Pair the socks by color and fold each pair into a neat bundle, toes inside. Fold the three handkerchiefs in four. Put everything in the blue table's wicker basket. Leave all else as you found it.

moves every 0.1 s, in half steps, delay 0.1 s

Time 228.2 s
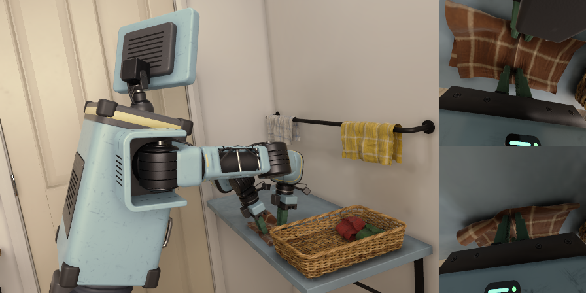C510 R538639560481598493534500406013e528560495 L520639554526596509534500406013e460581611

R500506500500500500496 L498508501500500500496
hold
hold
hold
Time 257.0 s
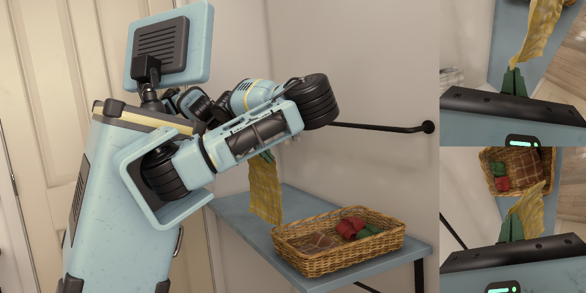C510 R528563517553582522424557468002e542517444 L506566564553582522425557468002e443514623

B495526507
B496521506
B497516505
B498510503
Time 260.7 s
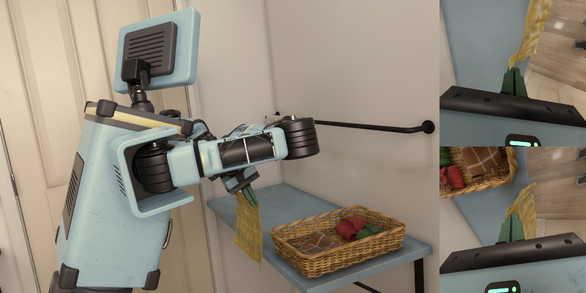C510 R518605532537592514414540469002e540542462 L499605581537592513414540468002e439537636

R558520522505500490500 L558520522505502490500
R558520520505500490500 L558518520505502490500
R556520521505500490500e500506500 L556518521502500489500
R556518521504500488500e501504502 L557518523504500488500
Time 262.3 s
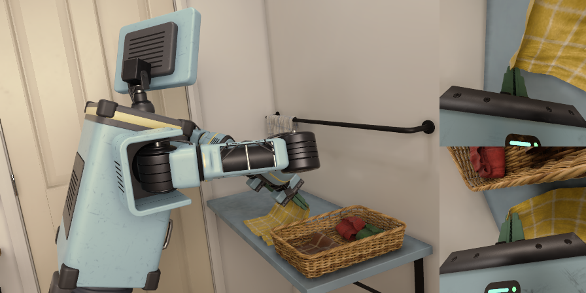C510 R560617548560577522428564473002e540550464 L542618596560577522428564473002e452548629

hold
hold
L500500500502500499500
R495498498 L495498498
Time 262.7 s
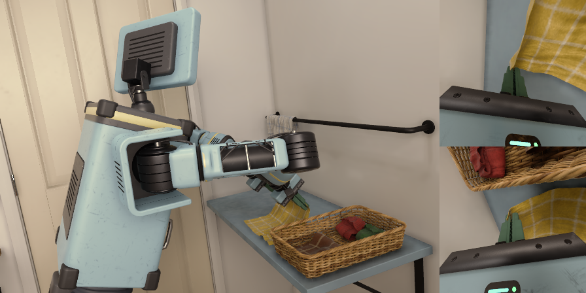C510 R560617548560577522428564474002e540550464 L542618596560577522428564474002e452548628

R487498492e501492497 L487498492
R475496490502500499500e501492496 L475496490
R465498485e500498494 L468496486501500502500
R460500482e500500494 L462496483
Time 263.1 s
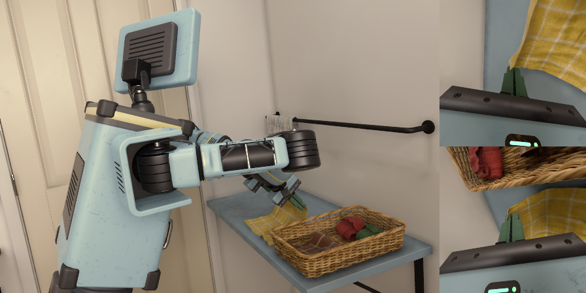C510 R555616545560576523428565474002e540548463 L537617594560577522428564474002e450547630

R460502482 L462500482499500503500
R462502483 L464504483
R462508483499502498500 L465510485
R462516483 L462516483
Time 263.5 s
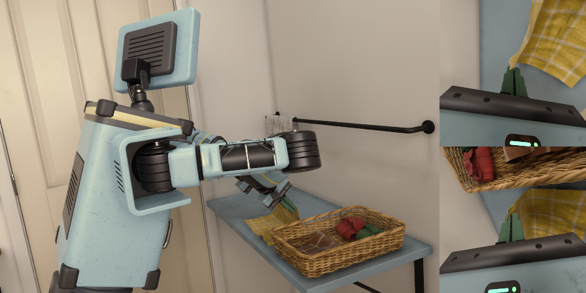C510 R547617541561576522428565474002e540550462 L528618590559577522427563474002e448548631

R463522485501500497500 L464522483
R468526486 L465528485
R468528486 L468530486
R468530488e497516510 L470530487
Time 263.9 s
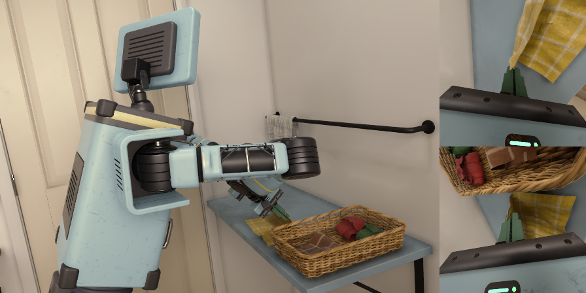C510 R539623538562575523429566475002e540554463 L521623586559578522427563474002e446552632

R470530487499500498500 L473528488
R471528489 L473530488501502497500
R473532488 L473532488e497520499
R475532490501500497500 L475532490
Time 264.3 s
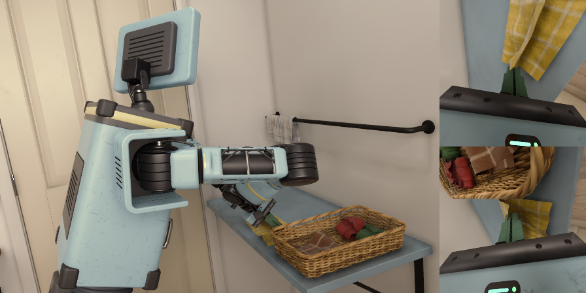C510 R533629536562575522429566475002e539559465 L514630584560577522428564474002e445557632

R478530491 L480530490
R481526494 L483526493
R486520496 L488520496
R492512496 L492514496
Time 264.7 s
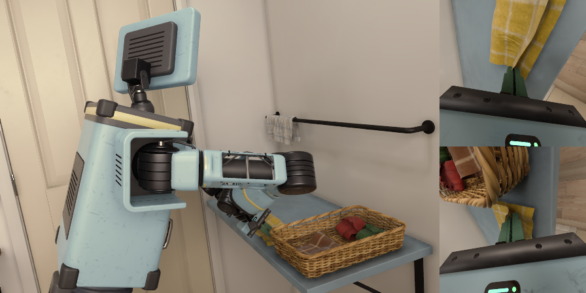C510 R528635534563574523430567475002e538564466 L511636582560577522428564474002e444561632

hold
hold
hold
R497500499 L501500502
R492500496500500500510 L499500503499500498510
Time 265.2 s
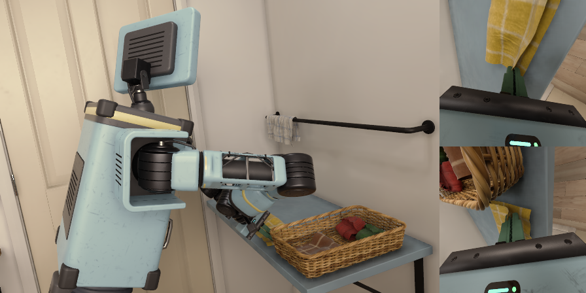C510 R528636534563574523430567475002e537564466 L510637582560577522428564474002e444562632

R489500493500500500507 L498498501501500497507
R487496494500500500509 L496496499500500500516
R488492496 L492492496
R488488496500500500518 L488488496500500500518
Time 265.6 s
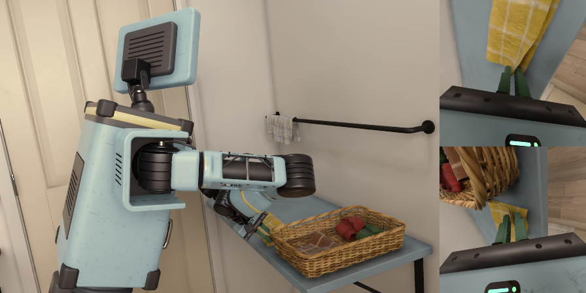C510 R525635533563574523430567475020e537565466 L509636582561577522428564474020e444561632

R488490496 L483490495
R485492494e501494508 L483492495
R483494493 L483496493
R483496493 L483496493
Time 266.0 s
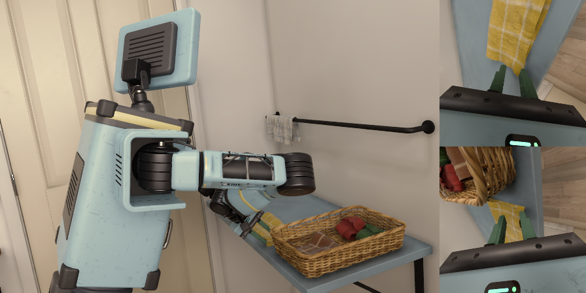C510 R522633531563574523430567475028e537564467 L506634581561576522428564474028e443562633

R483498495 L483498493e500496500
R486498496500500500503 L485498494500500500503
R490494497 L490494495
R492494496 L493494498
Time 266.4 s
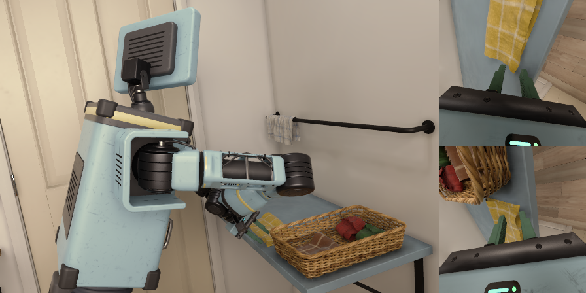C510 R519632530563574523430567475028e537565468 L503633580561576522428565475031e442561633

R493490498 L495490498
R495486498 L495488498
R496484499 L495484498
R497482499 L497482499
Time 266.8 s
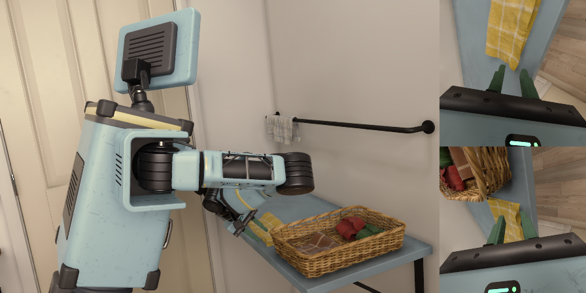C510 R518629530563574523430567475031e537564468 L501630579561576522428565475031e442560634

R497482499 L497482499
R497482499 L497482499
R500486500 L498484501
R500490500 L500490500
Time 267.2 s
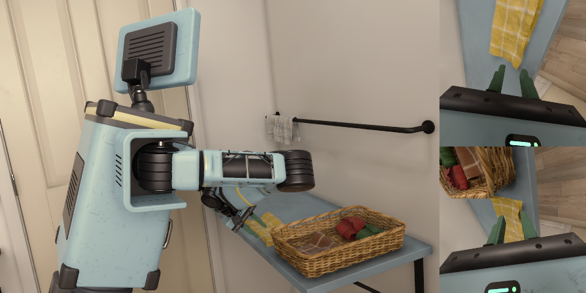C510 R517626530563574523430567475031e538562468 L501626579561576522428565475031e441558634

L500496500
R500498500
hold
hold
R508496504496494501500 L501498497496494501500
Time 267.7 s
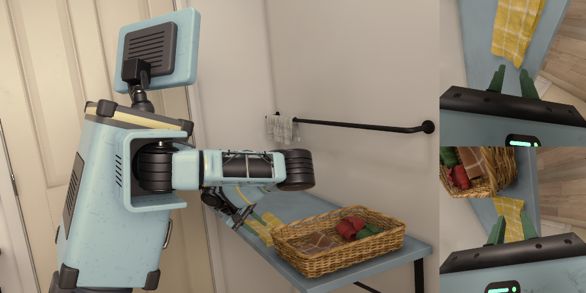C510 R517625530563574523430567475031e538561468 L501626579561576522428565475031e441557634

R515492507491486505503 L501496497490486501503
R524488513486480509500 L504494494486480503500
R529486515481476511500 L504494492482476504500
R529486517481474511500 L506494492480474503500e510502492
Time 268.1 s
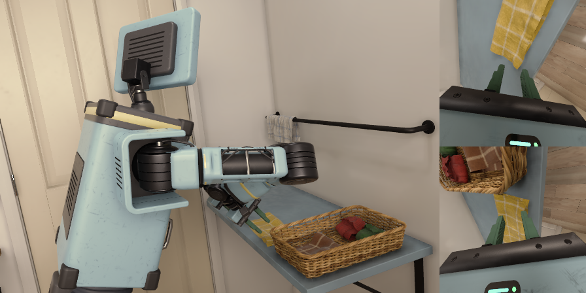C510 R522622532555580523431559459034e540554464 L501625578556580522431560458034e442559634

R527488518481474513500 L506494492480472503500
R527490518481474513500e503458490 L507494489480474503500
R527492518481474511500 L507498489480474505500
R523494517481472511500 L507500491482474504500
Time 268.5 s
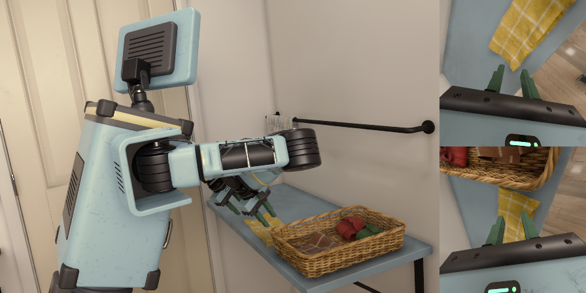C510 R528620536543588520437546438034e540546462 L503624576549585521441550437034e444560632

R521494518479472514500 L507500489482474502500
R523494517481474513500 L508498487480474503500
R522496520481474511503 L508498487480474503503
R519498519481472511500 L510500486480474503500
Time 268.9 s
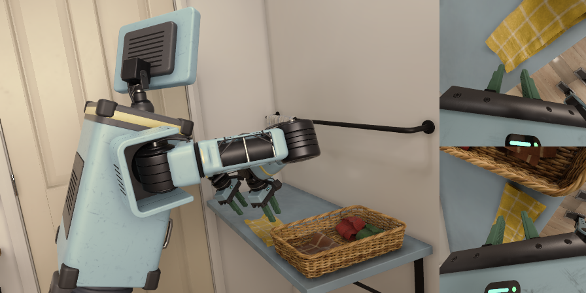C510 R533619540531594514448529420037e540542464 L505623573543589517454538420036e446562631

R517498519483472512500 L510502486482474504500
R518500521488472513500 L510502486484472503500e515506488
R517502524490470514500 L512500485486472503500
R517504524493470515500 L512502485487474505500
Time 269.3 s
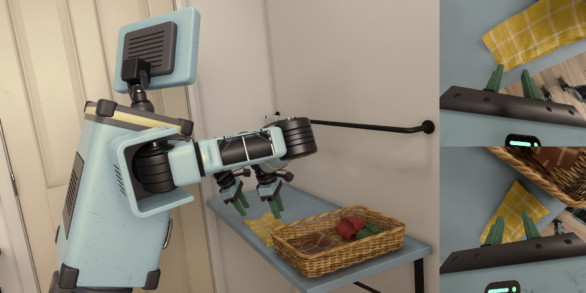C510 R537619545519598509464515408037e539542468 L507623570537592515472526408037e448564628

R516506528495470517500 L511504483487474505500
R515508531495468517500 L513506483487472505500
R513510531494468515500 L515504482487472505500
R512510530494470515500 L515506482487474505500
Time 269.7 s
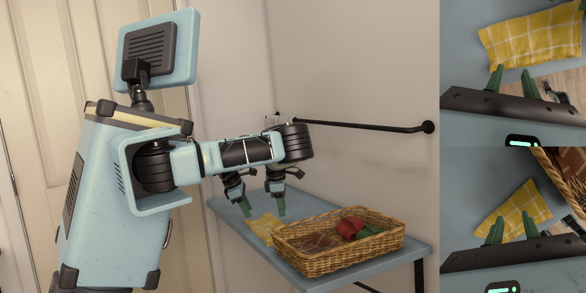C510 R540621551505600507485508401037e538546473 L510624566531594513491516402037e452568624

R510512530493470515503e485518543 L514508480489474504503
R509514531493468515500e481518549 L516510480489474504500
R505518528494468515500 L516512480487474505500
R503520527494468515500 L517512481487472505500
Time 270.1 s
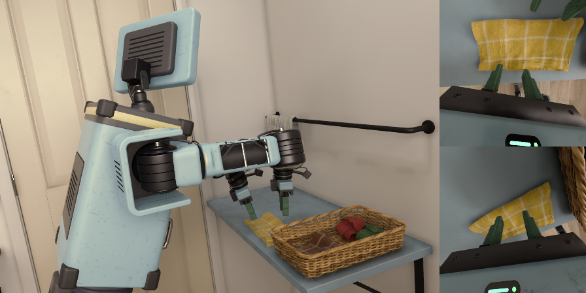C510 R542624558492600501508502400040e534551483 L513627562525596509511507401040e456572620

R498524524494470515500 L519514481489474504500
R494530519497478510500 L518526483491482503500e512514481
R494540515498486505500 L516534486494488500500
R493544511 L515540488
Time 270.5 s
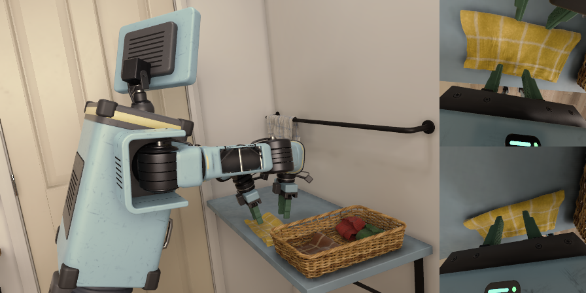C510 R541631562484599496525500403040e528558493 L517632558522597506526500403040e458575615

R494542508 L510540492
R499526503 L506526498
R498510501 L502508499500500500500
R500500500500500500500
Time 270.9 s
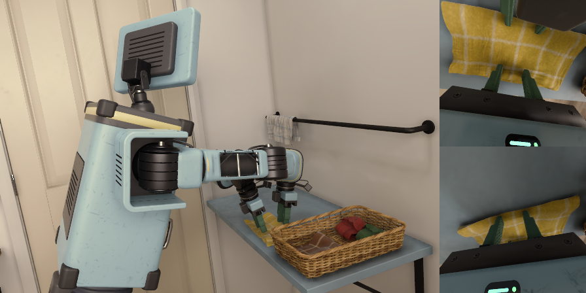C510 R540637563484599496526500403040e526562495 L519637557522597506526500403040e459578613

L500500500
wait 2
R500502500 L500502500
R500504500 L500504500
R500506500 L502506499
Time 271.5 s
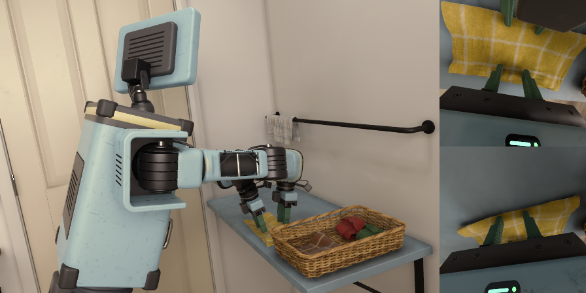C510 R540637563483599495526500403040e526562495 L519638557522597506526500403040e459578613

R500506500 L503506501
R497508499 L503506501
R497508499 L501506502
R500506500 L500506500
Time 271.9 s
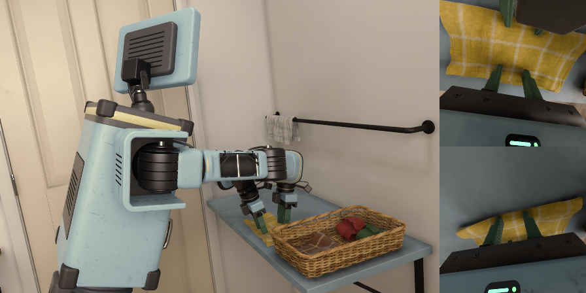C510 R540639563483599495526500403040e525563495 L519639557522597506526500403040e458579613

R500506500 L502508499
R498508501
R500506500 L501508502
R500508500
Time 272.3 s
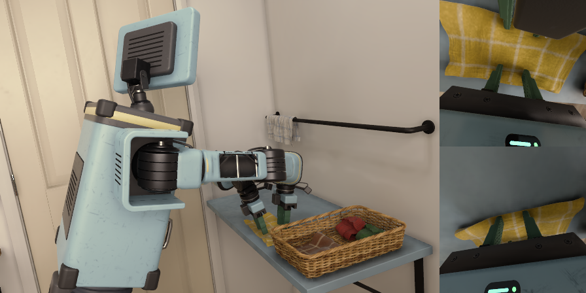C510 R540639563484599496526500403040e525564495 L519639557522597506526500403040e458579613

hold
hold
R500506500500500500493 L501508502501500502493
hold
L501506502
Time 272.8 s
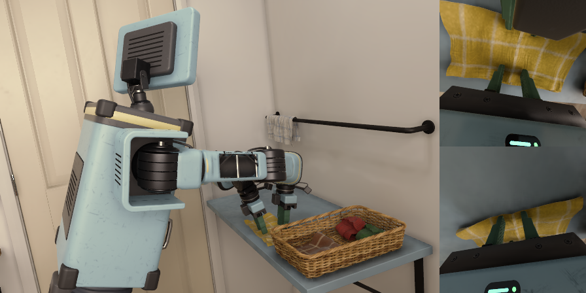C510 R540639563484599496526500403033e525564495 L519639557522598505526500403033e458579613

hold
R500506500500500500495 L499506503502500499496
hold
hold
L499508503
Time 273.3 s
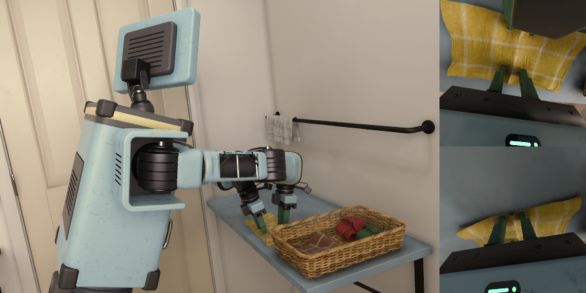C510 R540639563484599496526500403028e525563495 L519639557522597506526500403029e458579613

R500506500501500502495 L499508504501500502494
hold
hold
hold
R499506498500500500495 L499506503500500500495
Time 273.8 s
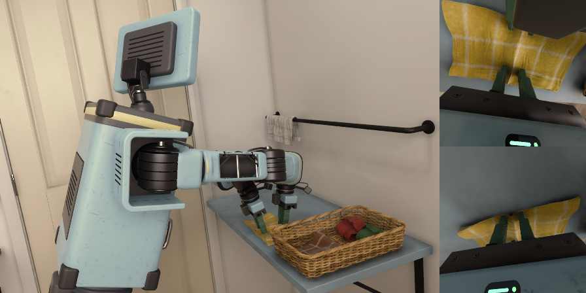C510 R540639563484599496526500403024e525564495 L519639557522597506526500403024e458579613

hold
R500506500 L499508503
hold
R500506500500500500494 L499508503501500502494
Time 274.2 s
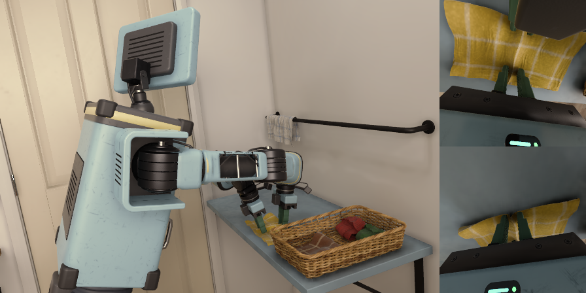C510 R540639563484599496526500403019e525564495 L519639557522597505526499403019e458579613

hold
R500508500
hold
R500506500499500503496 L501508502501500502496
hold
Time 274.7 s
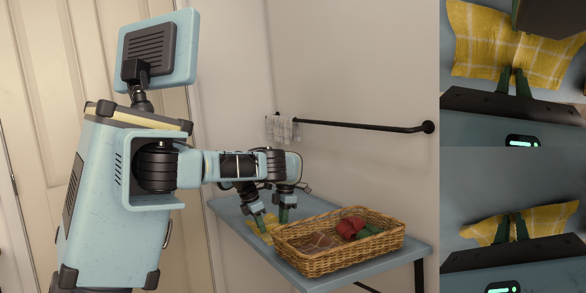C510 R540639563484599496526500403009e525564495 L519639557522597505526500403009e458579613

R500508500500500500500
hold
R500506500500500500497 L499508504502498499497
hold
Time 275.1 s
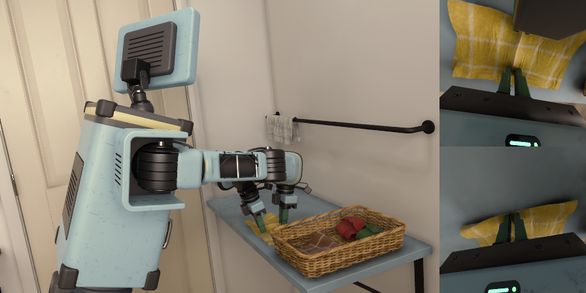C510 R540639563484599496526500403003e525564495 L519639557522597506526500403004e458579613

R500506500500500500504 L501508502500500500504
hold
R500506500500500500495 L499506503501500502495
hold
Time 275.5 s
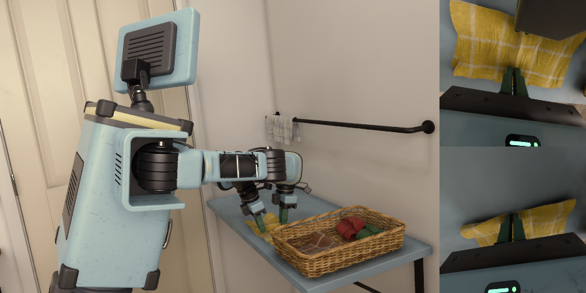C510 R540639563484599496526500403004e525564495 L519639557522597506526500403004e458579613

L501508502
hold
hold
R499508498
hold
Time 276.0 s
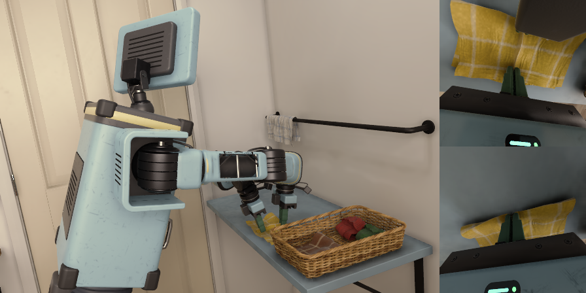C510 R540639563484599496526500403002e525564495 L519639557522597506526500403002e458579613

hold
L500506500500500500510
L500506500500500500507
hold
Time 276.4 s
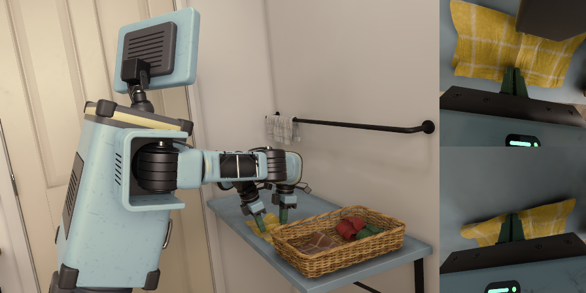C510 R540639563484599496526500403002e525563495 L519639557522597506526500403009e458579613

hold
hold
hold
L499504503500500500508
hold
